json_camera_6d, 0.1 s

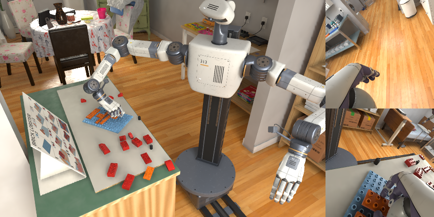R -265 44 1421, 8 76 64, 90 22 -37, 16, tips 16 26 106, 17 68 108, 7 45 63, -10 43 56, -22 42 51. L 422 282 904, 1 81 59, 58 -48 66, 96, tips 15 12 123, 21 -106 124, 4 -106 125, -13 -107 122, -28 -104 102. Base. Camera 888, -1 -81 -58
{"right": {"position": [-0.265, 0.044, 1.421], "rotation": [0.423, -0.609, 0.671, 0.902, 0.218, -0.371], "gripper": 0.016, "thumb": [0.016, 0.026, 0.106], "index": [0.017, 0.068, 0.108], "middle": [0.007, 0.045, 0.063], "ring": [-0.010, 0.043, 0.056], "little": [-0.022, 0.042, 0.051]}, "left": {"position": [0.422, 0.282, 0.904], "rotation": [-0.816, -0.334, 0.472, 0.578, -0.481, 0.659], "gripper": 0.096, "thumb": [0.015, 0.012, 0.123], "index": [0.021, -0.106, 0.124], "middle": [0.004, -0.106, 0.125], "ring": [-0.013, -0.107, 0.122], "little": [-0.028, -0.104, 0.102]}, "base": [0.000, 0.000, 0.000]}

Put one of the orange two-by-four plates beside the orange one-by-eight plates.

{"right": {"position": [-0.264, 0.042, 1.419], "rotation": [0.423, -0.609, 0.671, 0.902, 0.213, -0.375], "gripper": 0.001, "thumb": [0.016, 0.029, 0.105], "index": [0.018, 0.062, 0.105], "middle": [0.007, 0.044, 0.063], "ring": [-0.010, 0.043, 0.056], "little": [-0.022, 0.042, 0.051]}, "left": {"position": [0.422, 0.282, 0.904], "rotation": [-0.816, -0.334, 0.472, 0.578, -0.481, 0.659], "gripper": 0.096, "thumb": [0.015, 0.012, 0.123], "index": [0.021, -0.106, 0.124], "middle": [0.004, -0.106, 0.125], "ring": [-0.013, -0.107, 0.122], "little": [-0.028, -0.104, 0.102]}, "base": [0.000, 0.000, 0.000]}
